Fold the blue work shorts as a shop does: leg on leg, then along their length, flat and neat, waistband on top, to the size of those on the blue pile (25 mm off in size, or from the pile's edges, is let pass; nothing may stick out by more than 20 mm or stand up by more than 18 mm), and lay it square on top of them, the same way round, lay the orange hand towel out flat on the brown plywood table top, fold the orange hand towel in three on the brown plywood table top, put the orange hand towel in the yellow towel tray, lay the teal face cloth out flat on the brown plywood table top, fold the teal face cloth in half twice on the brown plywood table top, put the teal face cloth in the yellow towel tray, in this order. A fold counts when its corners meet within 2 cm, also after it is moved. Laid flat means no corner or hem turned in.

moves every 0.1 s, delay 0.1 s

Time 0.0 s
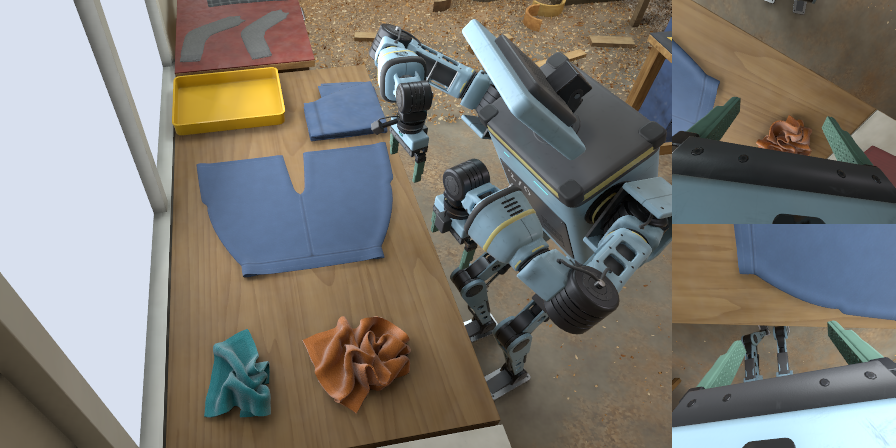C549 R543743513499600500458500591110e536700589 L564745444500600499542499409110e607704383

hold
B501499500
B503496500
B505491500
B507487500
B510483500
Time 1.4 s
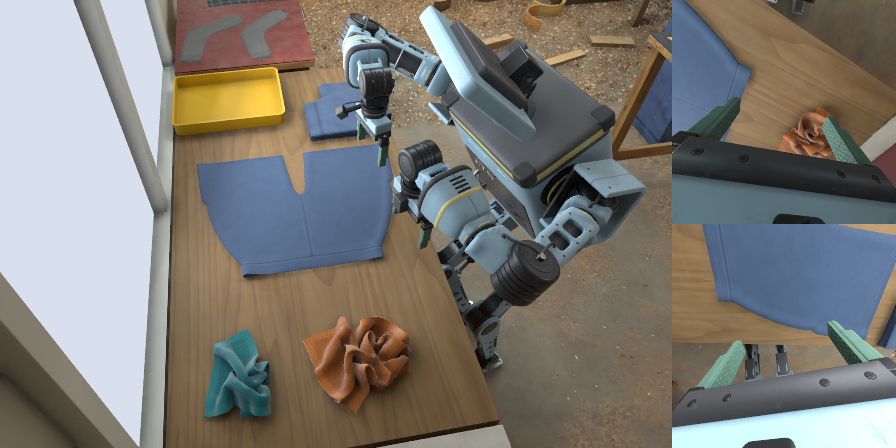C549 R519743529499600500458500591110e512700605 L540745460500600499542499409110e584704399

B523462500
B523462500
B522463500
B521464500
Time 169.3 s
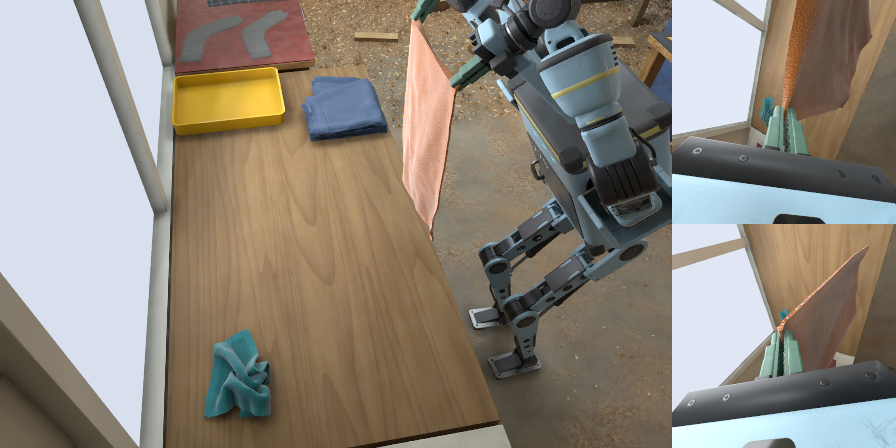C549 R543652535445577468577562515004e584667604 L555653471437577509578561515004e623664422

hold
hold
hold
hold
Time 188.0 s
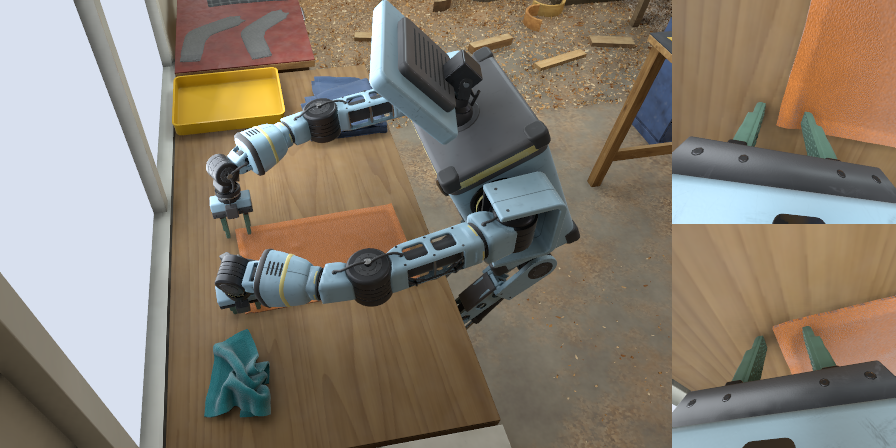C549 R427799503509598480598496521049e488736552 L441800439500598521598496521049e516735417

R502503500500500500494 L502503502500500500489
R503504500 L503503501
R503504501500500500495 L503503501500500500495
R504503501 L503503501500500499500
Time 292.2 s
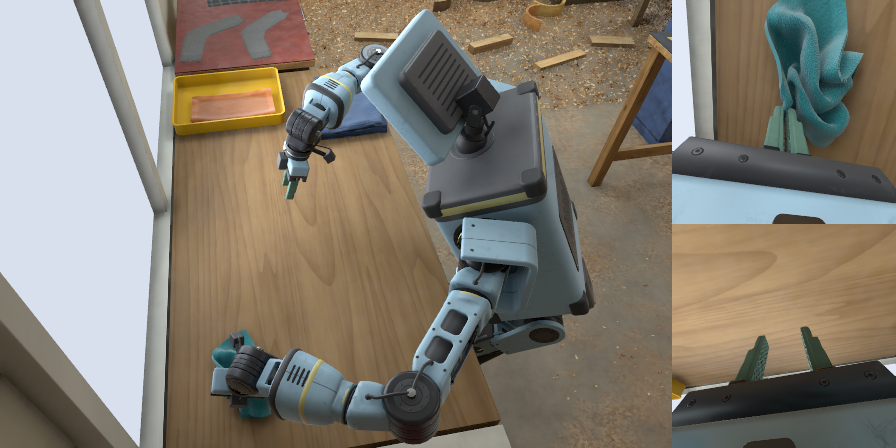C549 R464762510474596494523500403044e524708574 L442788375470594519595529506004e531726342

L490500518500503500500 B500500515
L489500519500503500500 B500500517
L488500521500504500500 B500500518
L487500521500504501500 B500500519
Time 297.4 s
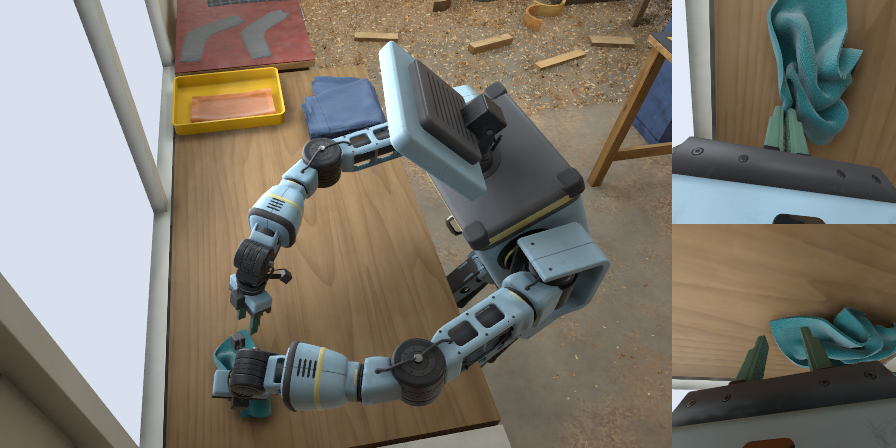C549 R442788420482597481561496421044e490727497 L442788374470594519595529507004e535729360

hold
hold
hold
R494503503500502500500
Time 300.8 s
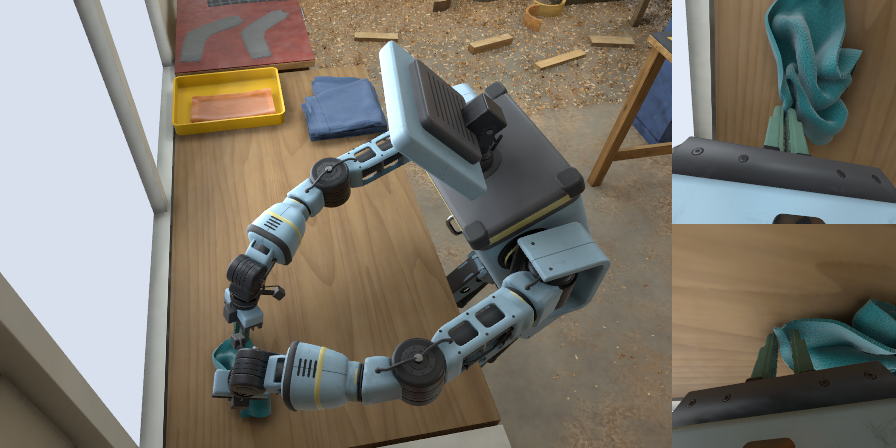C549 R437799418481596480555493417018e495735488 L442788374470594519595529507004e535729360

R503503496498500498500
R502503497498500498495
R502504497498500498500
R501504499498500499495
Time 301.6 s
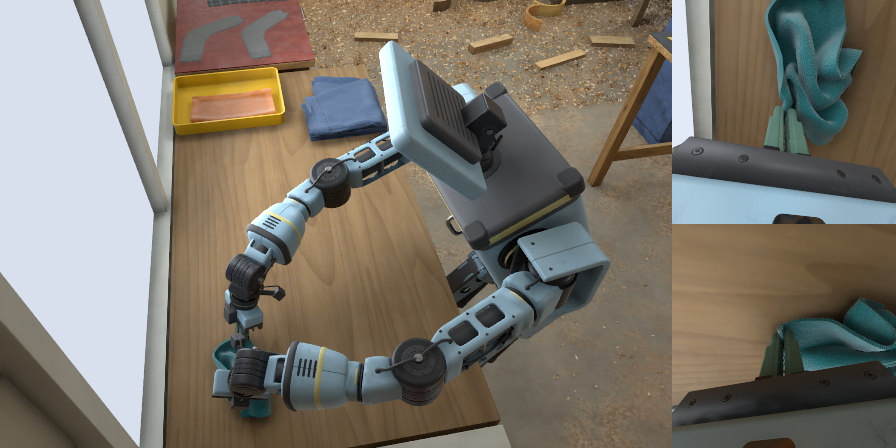C549 R438799416484596476555488417004e495735488 L442788374470594519595529507004e535729360

hold
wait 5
R502498502501497501500 L501496501500501499500
R504493504502493502500 L503490502500501498500
R505484507504488502500 L505483504500501497500
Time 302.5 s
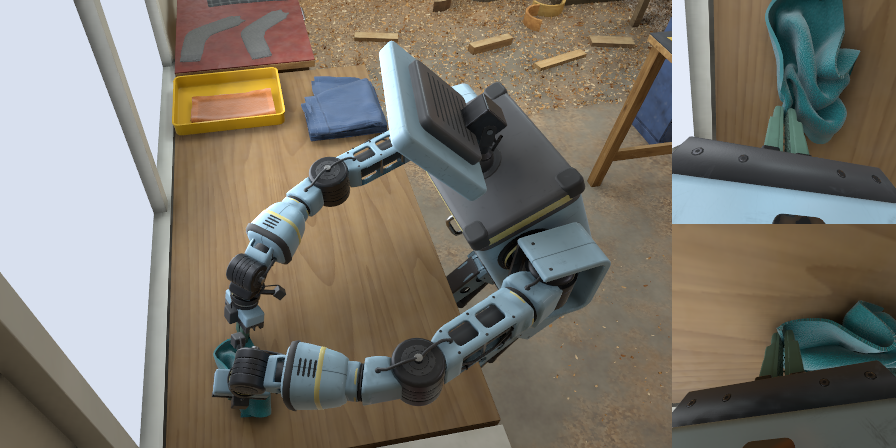C549 R439798416484596476558490419004e494735489 L442787374471594519596528506004e535729360

R507477509505485503500 L507479504501502496500
R509472510503484502500 L509478504501502496500
R510471511502483501500 L510479504501501496500
R511469512501483501500 L510479504500501496500
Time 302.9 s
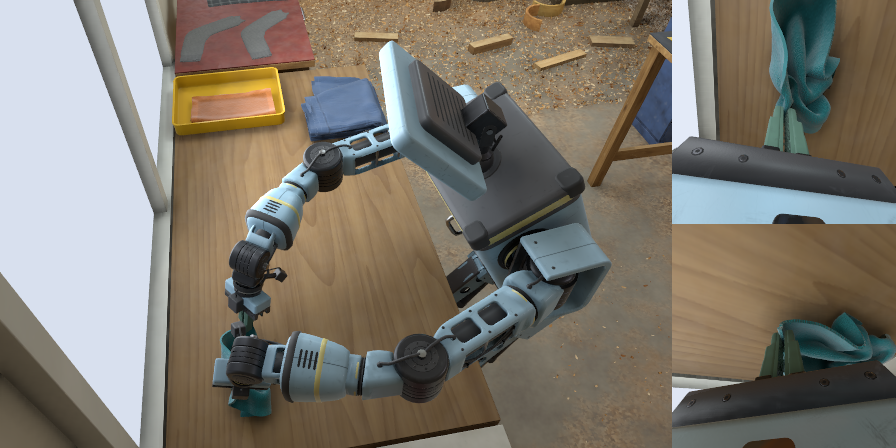C549 R442788420486597478574496433004e490729497 L446778376476595520597523504004e535725360

R512469513501483501500 L511479504500501497500
R512468514501483501500 L512479505501500497500
R513468515501483500500 L512479504501500497500
R514467515501483500500 L513479505501501497500
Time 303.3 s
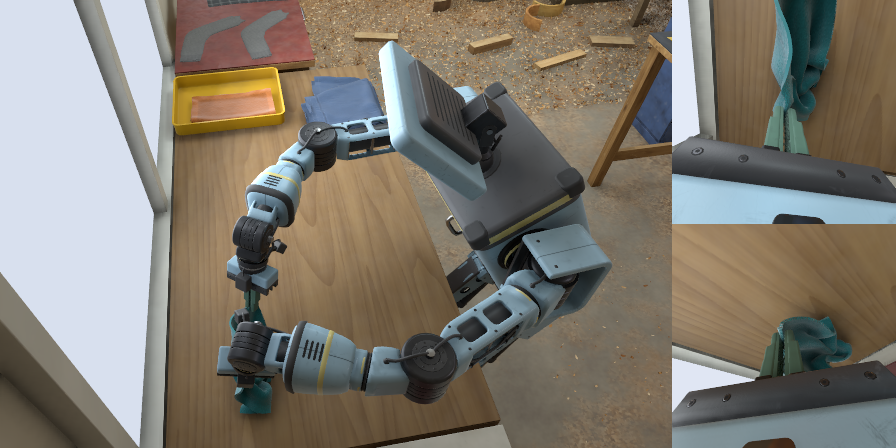C549 R447774426489597477589499454004e487722507 L451768378481596521598519504004e537720357

R514468516501483501500 L515479506501501497500
R514469516501484501500 L516478506501500496500
R514471516501485500500 L516477506500499496500
R514471516501486500500 L518476508500498496500
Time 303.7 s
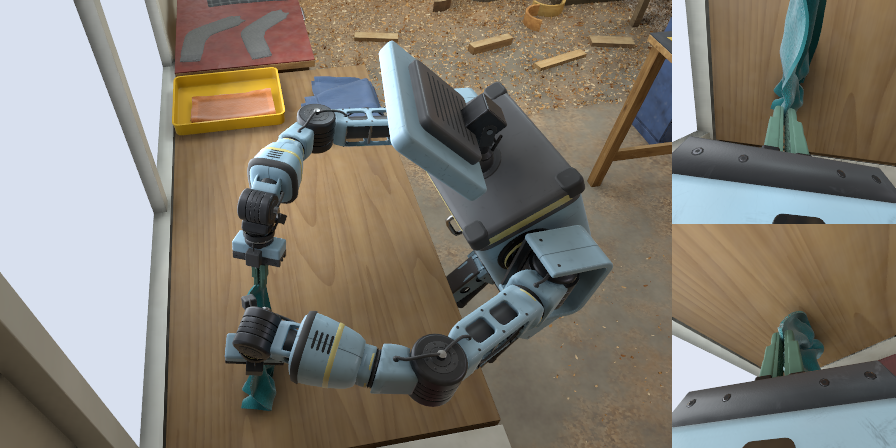C549 R454760433494597476597500477004e485715516 L457759380485596522599514503004e540715354

R514470516501488500500 L520474510501496496500
R516471516500489499500 L522473513501495496500
R516470516500489499500 L524472514501495496500
R516472517500490500500 L526473516501495496500
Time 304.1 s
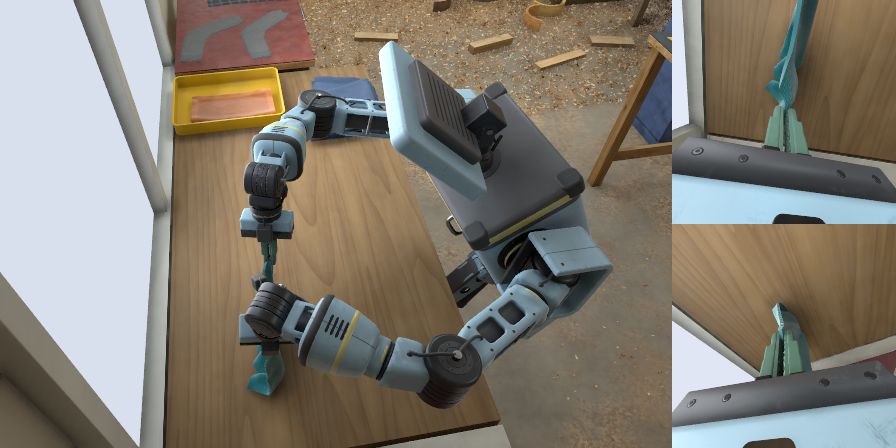C549 R460747440499597476600500495004e485709524 L466747385489597522599509510004e544709351

R517472517500490500500 L527473517501495496500e510481495
R517474518500489500500 L527473519501495496500e510483496
R517474519500489500500 L527474520501495496500e509485497
R517477520501489499500 L526477521501495496500
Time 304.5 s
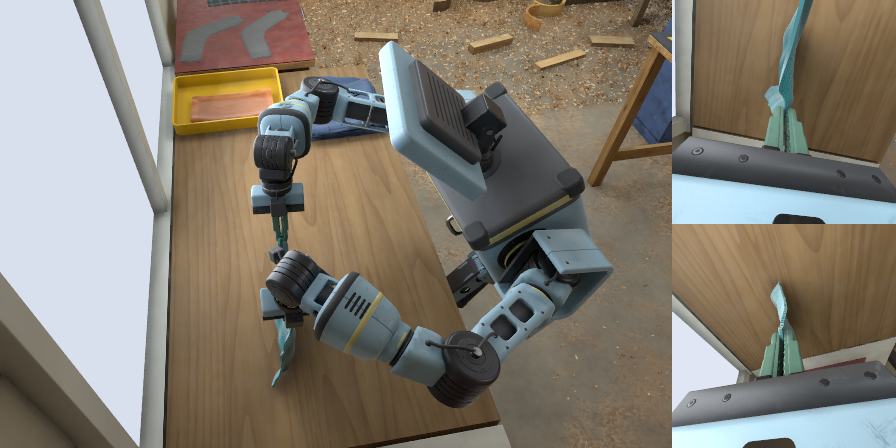C549 R468735448502597476599501510004e486704531 L477736392492597522598504517004e548702348

R517479521501490499500 L525478521500495496500
R517482522500492500500 L525482522500496497500
R516484524500495500500e506491523 L523484523
R516485526500497499500 L522485524501498499500
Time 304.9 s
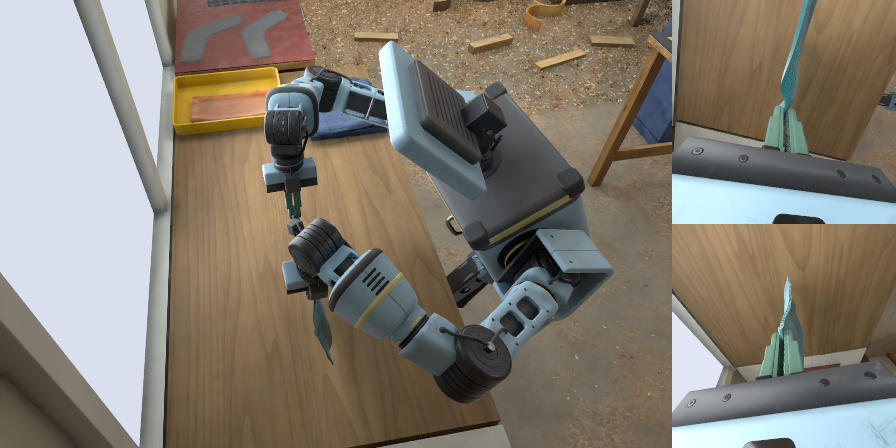C549 R475727457505597476597501523004e488701539 L488727402494598521597501524004e551697348

R516486528500498499500 L521485527501498499500
R516486530500498500500 L520487530500498499500
R516488531501498500500 L520488531500498500500
R517489533 L520489533500498500500
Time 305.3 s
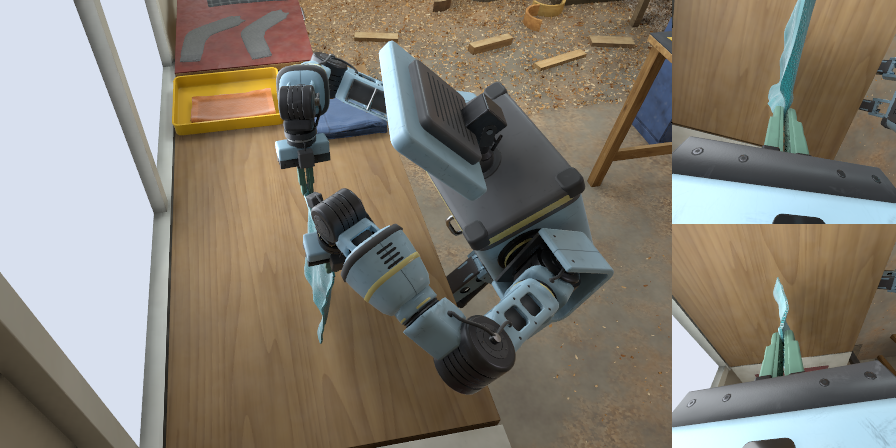C549 R482721469506597476596501526004e491699550 L497721414494598521596500526004e552692350

R516491533500498499500 L519490532e497485512
R513493528 L515493527500499499500
R509496520 L511496521
R505498510501499500500 L505499510501499500500
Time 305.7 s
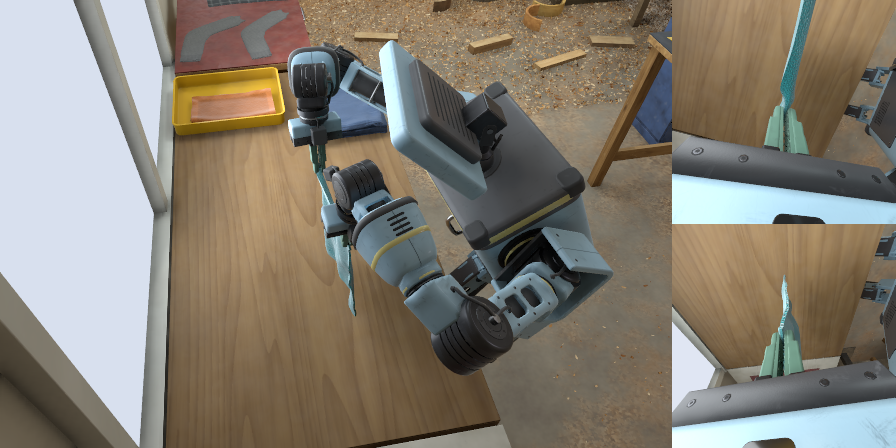C549 R489717482507597476596500528004e495699562 L505717427494598521596500528004e550687354

hold
R500500499
hold
hold
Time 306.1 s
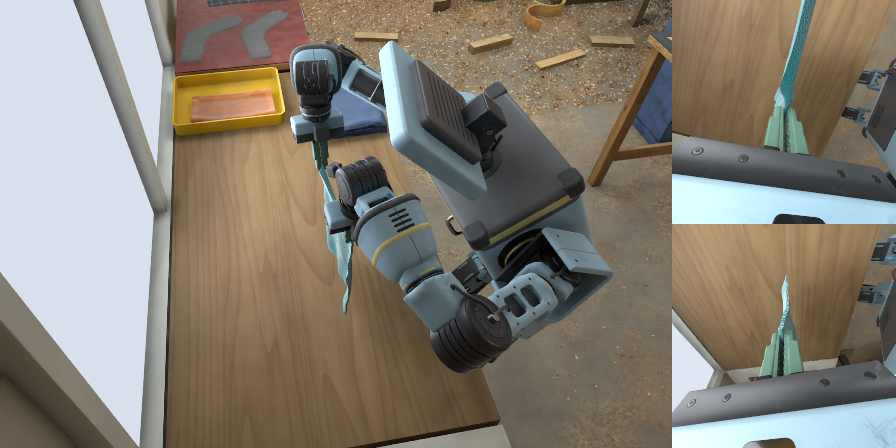C549 R489717484507597477596500529004e496699564 L506717428493597522596500529004e550686355

hold
hold
hold
hold
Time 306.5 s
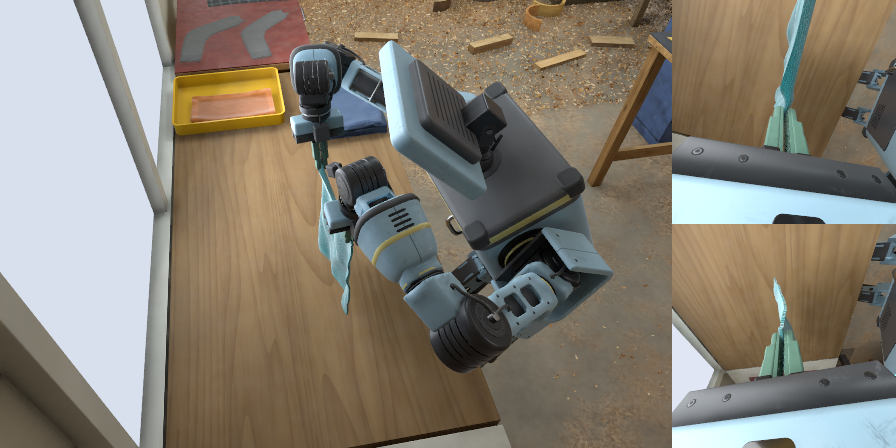C549 R489717484507597477596500529004e496699564 L506717428493597522596500529004e550686355

hold
hold
hold
hold
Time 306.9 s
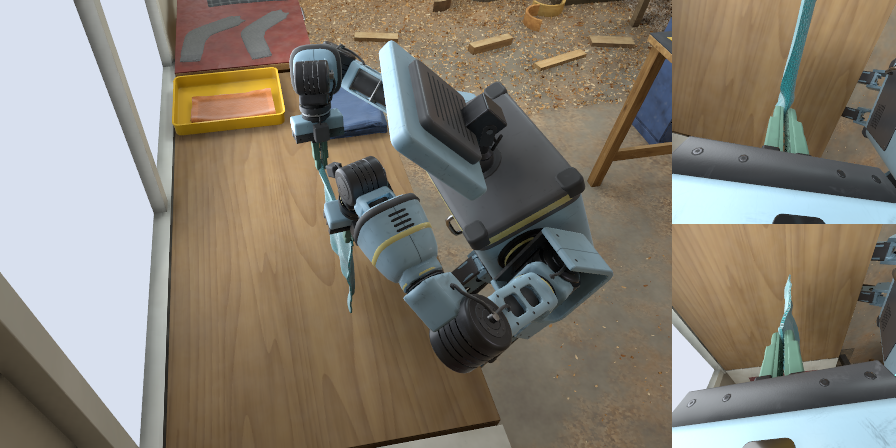C549 R489717484507597477596500529004e496699564 L506717428493597522596500529004e550686355

hold
hold
hold
hold
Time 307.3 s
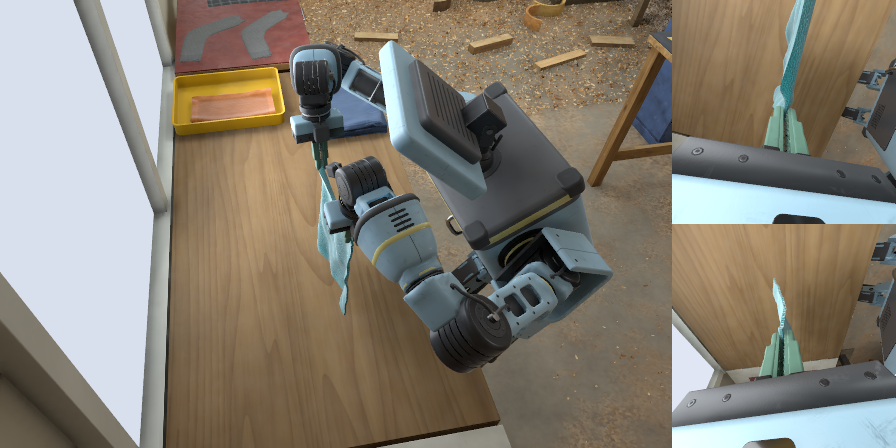C549 R489717484507597477596500529004e496699564 L506717428493597522596500529004e550686355

hold
hold
hold
hold
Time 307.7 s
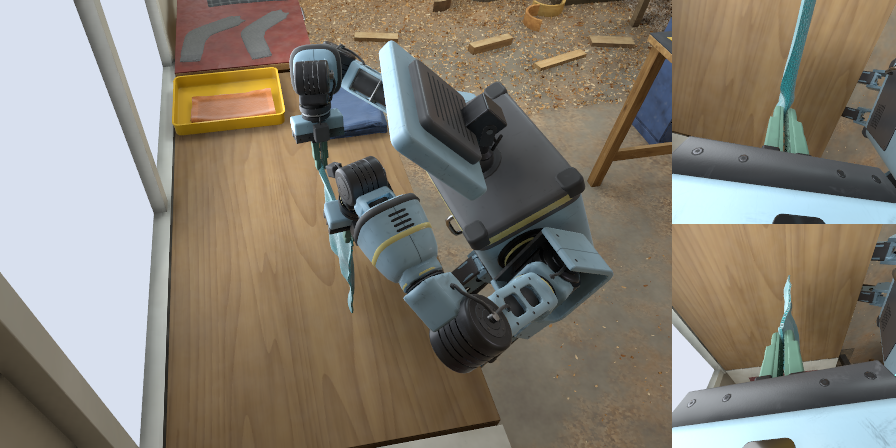C549 R489717484507597477596500529004e496699564 L506717428493597522596500529004e550686355

hold
hold
hold
hold
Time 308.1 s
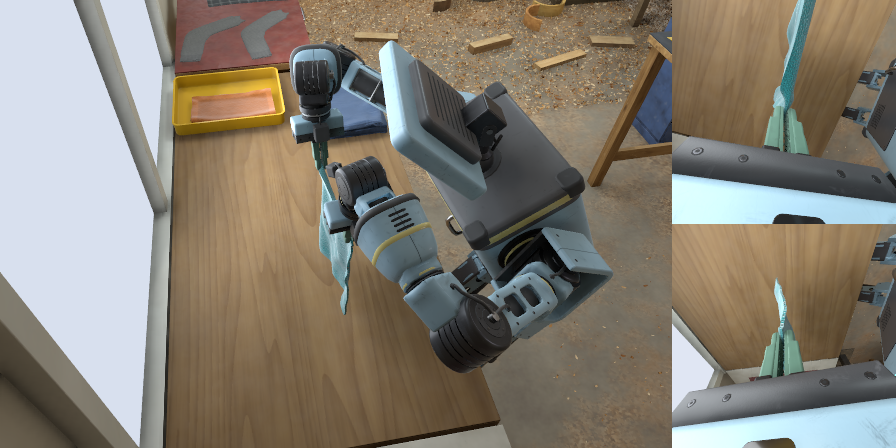C549 R489717484507597477596500529004e496699564 L506717428493597522596500529004e550686355

hold
hold
hold
hold
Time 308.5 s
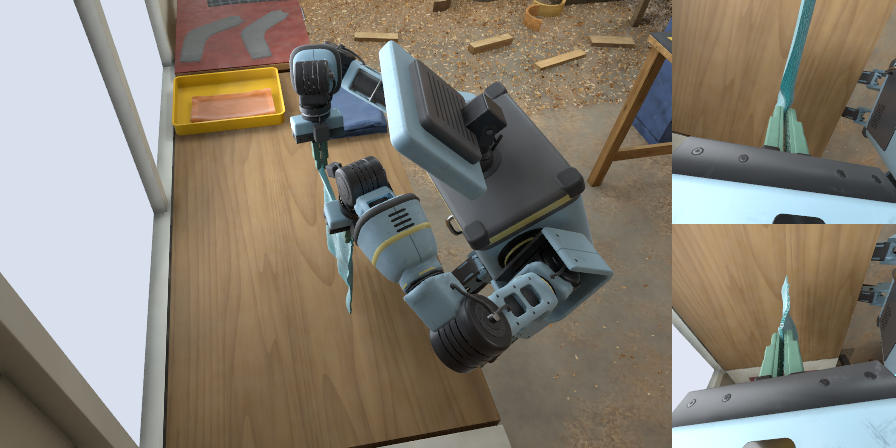C549 R489717484507597477596500529004e496699564 L506717428493597522596500529004e550686355

hold
hold
hold
hold
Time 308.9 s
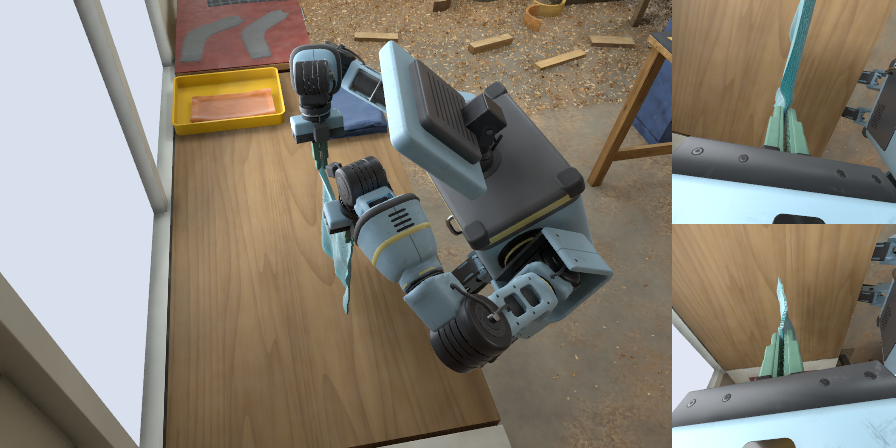C549 R489717484507597477596500529004e496699564 L506717428493597522596500529004e550686355

hold
hold
hold
hold
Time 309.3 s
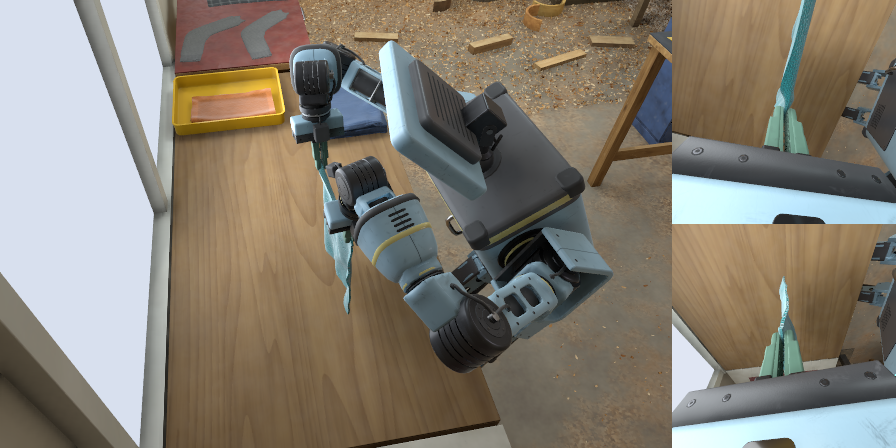C549 R489717484507597477596500529004e496699564 L506717428493597522596500529004e550686355

hold
hold
hold
hold
